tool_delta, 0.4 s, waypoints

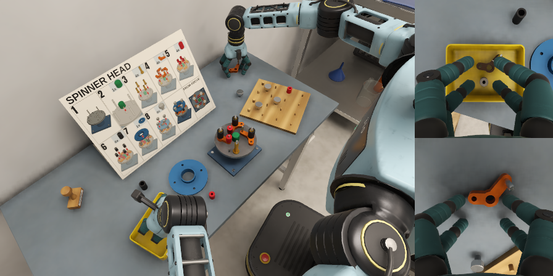R 78 719 826, 1 100 -3, 98 0 20, 45, tips 19 -31 131, 19 31 131, -19 31 131, -19 -31 131. L -160 645 198, -43 87 24, 48 0 88, 24, tips 18 20 131, 19 -20 131, -19 -20 131, -19 20 131. Base. Camera 739, -4 82 56, 100 5 0

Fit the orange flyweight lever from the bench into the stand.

R500500505500500500498t500505500i500498500m500495500r500505500 L500500500500500500499t500500500i500500500m500500500r500500500 B500500500
